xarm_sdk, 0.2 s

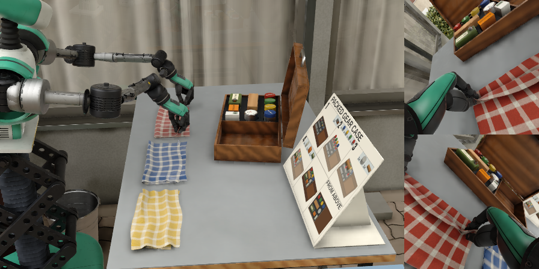R 590 22 845, -5 1 -100, 99 -13 -5, 0, tips 14 39 125, 24 51 126, 7 52 126, -10 43 56, -22 42 51. L 650 245 846, -6 1 -100, -99 14 6, 0, tips 13 -41 125, 24 -48 125, 6 -51 126, -10 -43 56, -22 -42 51. Base. Camera 368 -1677 1702, 16 87 -46, 98 -20 -3
right.set_servo_cartesian([590.5, 21.5, 844.7, -177.3, -0.3, 82.7])
right.set_gripper_position(0)
right.move_thumb(13.7, 39.1, 125.3)
right.move_index(23.5, 51.1, 125.9)
right.move_middle(7.1, 52.4, 126.2)
right.move_ring(-10.1, 43.3, 55.8)
right.move_little(-21.8, 41.7, 51.0)
left.set_servo_cartesian([650.1, 245.1, 845.8, 176.8, 0.0, -98.2])
left.set_gripper_position(0)
left.move_thumb(12.5, -41.1, 124.9)
left.move_index(24.0, -47.6, 124.8)
left.move_middle(6.1, -50.6, 126.1)
left.move_ring(-10.1, -42.8, 56.0)
left.move_little(-21.9, -41.8, 50.7)
base.move(0.0, 0.0, 0.0)

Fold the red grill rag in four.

right.set_servo_cartesian([590.8, 20.7, 845.0, -174.8, -0.2, 82.7])
right.move_thumb(16.4, 56.9, 119.2)
right.move_index(21.6, 43.1, 122.9)
right.move_middle(5.8, 44.1, 122.1)
right.move_ring(-10.2, 43.0, 55.7)
right.move_little(-21.1, 40.9, 51.8)
left.set_servo_cartesian([651.0, 245.1, 846.0, 174.6, -0.1, -97.9])
left.move_thumb(16.3, -58.0, 118.9)
left.move_index(21.4, -41.0, 121.7)
left.move_middle(5.4, -42.9, 121.7)
left.move_ring(-10.2, -43.0, 55.9)
left.move_little(-21.6, -41.8, 50.6)
